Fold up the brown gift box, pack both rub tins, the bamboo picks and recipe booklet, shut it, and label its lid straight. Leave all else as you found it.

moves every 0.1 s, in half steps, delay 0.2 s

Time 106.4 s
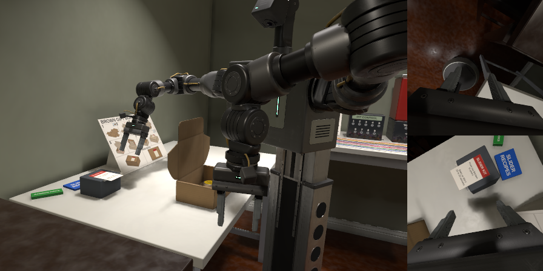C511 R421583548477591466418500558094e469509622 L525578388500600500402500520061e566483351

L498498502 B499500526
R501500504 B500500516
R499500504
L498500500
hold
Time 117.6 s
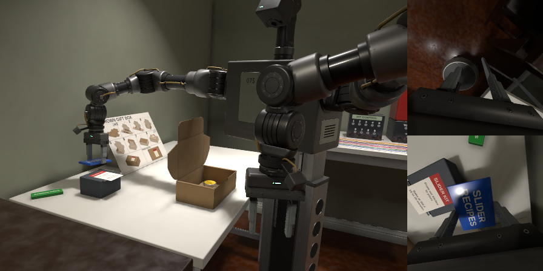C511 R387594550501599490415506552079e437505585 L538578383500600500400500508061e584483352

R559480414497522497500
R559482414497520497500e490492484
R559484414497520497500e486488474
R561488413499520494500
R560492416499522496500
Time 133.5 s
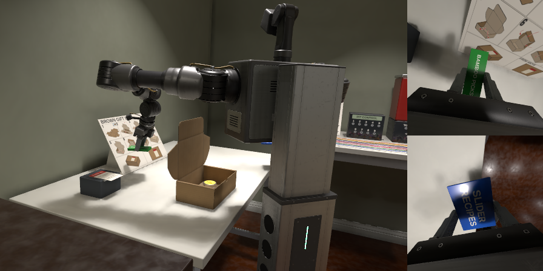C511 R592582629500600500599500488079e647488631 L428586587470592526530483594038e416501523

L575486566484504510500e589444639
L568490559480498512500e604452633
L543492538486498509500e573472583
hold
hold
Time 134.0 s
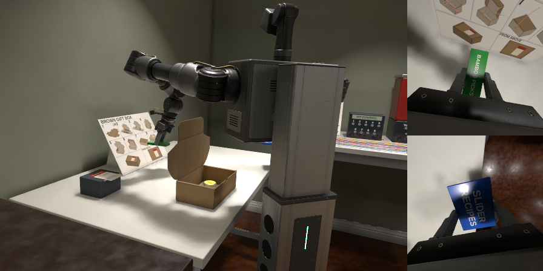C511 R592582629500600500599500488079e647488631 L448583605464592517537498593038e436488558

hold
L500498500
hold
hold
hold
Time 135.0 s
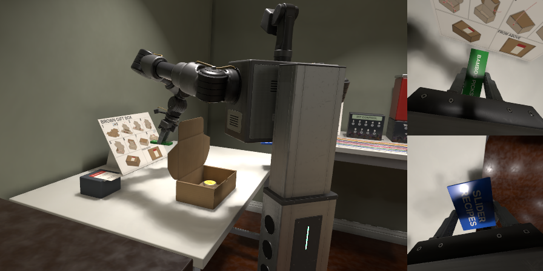C511 R591583629500600499599500489079e646488631 L449583604462592514536501593038e439487559

R497496495 B469499552
B464498560
R500498498 L502498498 B460498568
B458497572
L500498498 B455497576
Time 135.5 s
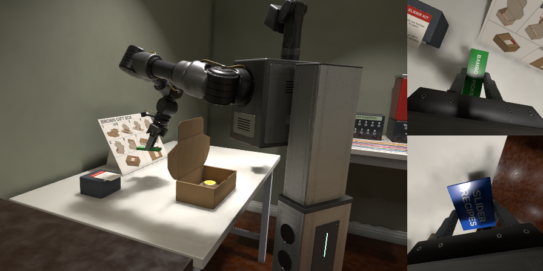C511 R574583616500600499600500507079e628488628 L438583567461592507519501598038e437487521

B454497576
B454497576
R502500502 B454497578
B456497574
B458497570
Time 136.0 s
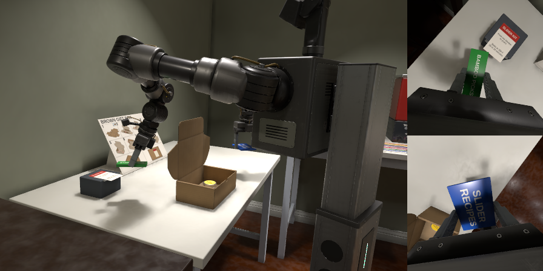C511 R552582589500600500594500535079e601488616 L436583503460592496490500600038e448487458

B462497564
B466498556
B472498545
R501502506 L501500506 B477499538
L499500506 B483499528
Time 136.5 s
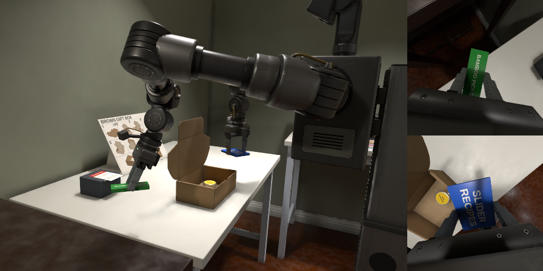C511 R540582561500600500582500558079e580488599 L450583448462592486465500594038e472487408

B489499517
R500500502 L499500504
hold
R499502504
hold
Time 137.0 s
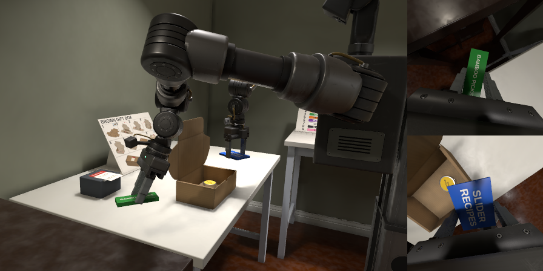C511 R539582550500600500576500565079e575488592 L459583430464592483457500590038e484487392

hold
R497498495500504500500 L507498503 B500500500
R475506481500526500500 L529496533504502491500e504476528
R452512465500548500500 L554492564506504482500e505468542
R440516458500558500500 L568490578508506480500e504482546
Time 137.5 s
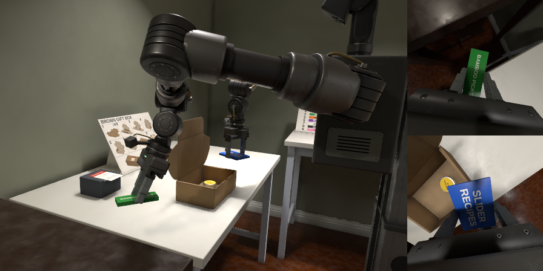C511 R538582550500600499577500564079e575488592 L459583431464592482457500590038e484487393

R438516456500560500500 L572490579508506480500e503490544
R439512454500560502500 L571490575508504478500
R441512453500560502500 L569490575510504478500
R439514456500562500500e451512443 L570490579510506478500
R439516456500560500500e452504437 L570490579510506479500
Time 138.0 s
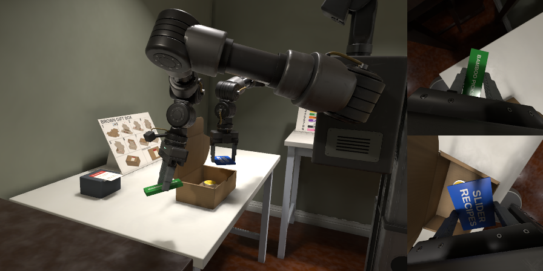C511 R523586540500600499598500518079e561493581 L476580450480597490461501592038e485483405

R437514454500560502500e456510438 L572490579510504479500
R444512459502556502500e461520441 L566490572508504480500
R466506474500536500500e478512466 L542492544505504487500
hold
R500500500 L502500502
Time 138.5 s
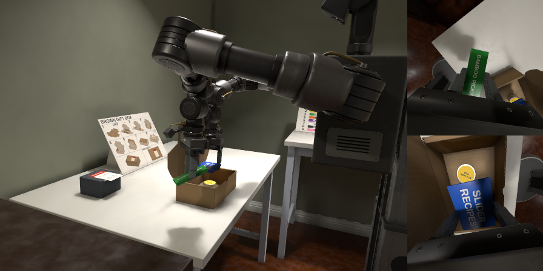C511 R507590528500600500593500463079e549497564 L494578471498600499465500594038e487483417

hold
hold
hold
hold
R494536491
R488574484502500500500
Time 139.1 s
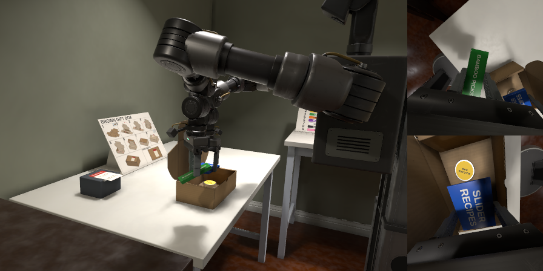C511 R505591527500600499591500457079e548497563 L496577473501600500466500594038e487484418

R492592490
R495590495500500502500
R500576500
R502556502
R502542500
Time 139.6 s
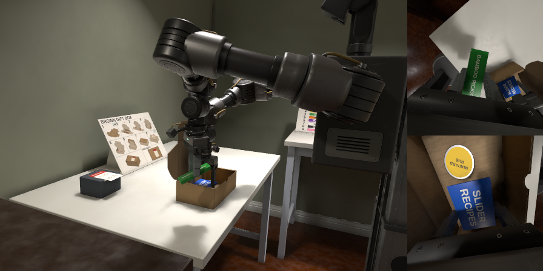C511 R504611524501600500591500457079e545510558 L496578473501600500466500594038e487484418

R500530500
R500516500
R500504500500500500515
R502500500
hold
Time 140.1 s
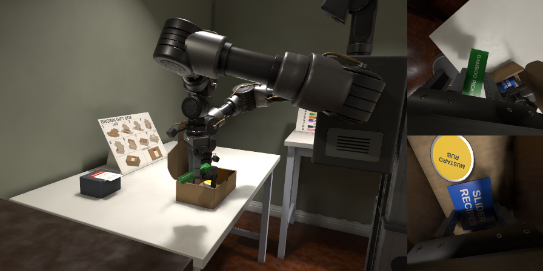C511 R504619525500600500590500457079e545518556 L496578473501600500466500594038e487484418

hold
hold
hold
R500456500e500466508
R500414500e499434515 L501500506500502502500
R503398505500498500500e505424522 L506510538500516510500
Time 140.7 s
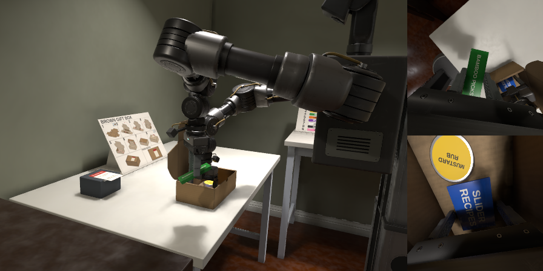C511 R504619525500600500590500457094e545518556 L496578473501600500466500594038e487484418

R513404514500494500495e513428532 L512520575500532518500
R526420537500488500500 L514524595501540522500
R541438561500480498490 L515526601501542524500
R552458573500474498500 L514526597503542524500
R557470576500470500495 L514524595503542524500
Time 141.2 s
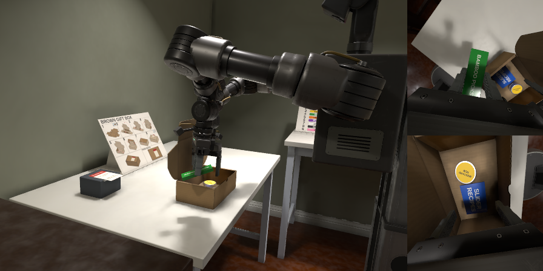C511 R508594530499600501593501464084e549500564 L498582489488599501489497599038e491485433

R557478576500470500500 L514524595503542524500e553512585
R558478580500470498495e565470566 L514524597503542524500
R560478581500470498500 L515524599503542526500e553534575
R560476579500470498495 L514522593503540524500e543544560
R557478578500470500500 L508514556501524514500e525530533
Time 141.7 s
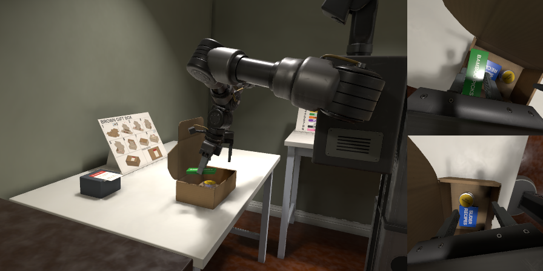C511 R523587551500600500600500490074e564492583 L502589515469594512529498596038e504489457

R557478578502470500496 L502502518501508506500
R557478578502470500500
R557478578500472498495 L500500498
R558478580500472498500
R555480574500472500500
